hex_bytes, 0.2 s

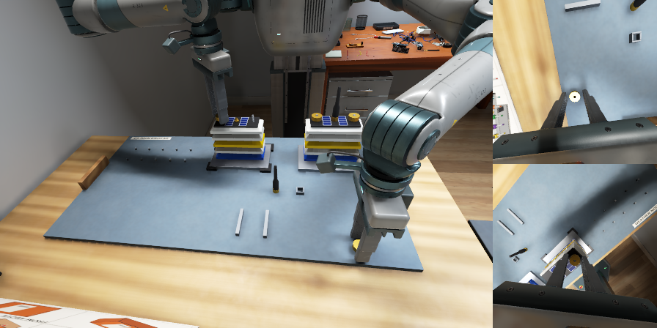R -100 329 601, 0 100 0, -50 0 87, 33. L 181 457 277, 0 100 0, 15 0 99, 40. Base. Camera 1344, -6 64 76, 100 9 0

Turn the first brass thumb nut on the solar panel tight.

8008008007F980229DBD3800800800800800800AFF800800800
